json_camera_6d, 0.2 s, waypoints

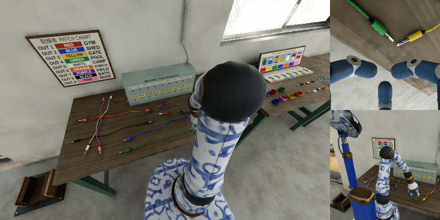R 209 87 732, 29 48 83, 77 -64 10, 20, tips 0 -20 132, 15 9 132, -15 9 132. Base. Camera 705, 0 -66 -75
{"arm": {"position": [0.209, 0.087, 0.732], "rotation": [-0.572, -0.607, 0.551, 0.766, -0.635, 0.096], "gripper": 0.020, "thumb": [0.000, -0.020, 0.132], "index": [0.015, 0.009, 0.132], "middle": [-0.015, 0.009, 0.132]}, "base": [0.000, 0.000, 0.000]}

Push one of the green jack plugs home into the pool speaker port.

{"arm": {"position": [0.203, 0.115, 0.769], "rotation": [-0.421, -0.688, 0.591, 0.842, -0.539, -0.028], "gripper": 0.020, "thumb": [0.000, -0.018, 0.133], "index": [0.016, 0.009, 0.132], "middle": [-0.016, 0.009, 0.132]}, "base": [0.000, 0.000, -0.001]}
